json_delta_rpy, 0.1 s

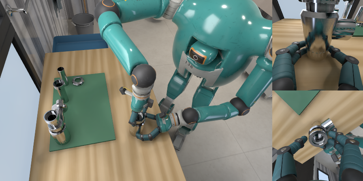R 511 -102 892, -2 0 -100, -99 -12 2, 56, tips 0 -37 146, 12 36 147, -12 35 147. L 503 -95 785, 65 -71 -27, -74 -67 -1, 54, tips 0 36 145, 12 -36 146, -12 -35 146. Base. Camera 853 57 1508, -56 -30 -77, -55 83 7

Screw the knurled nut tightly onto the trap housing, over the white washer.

{"right": {"rotation": {"roll": -0.1, "pitch": -0.3, "yaw": 12.3}, "grip": 0.45}, "left": {"grip": 0.31}}
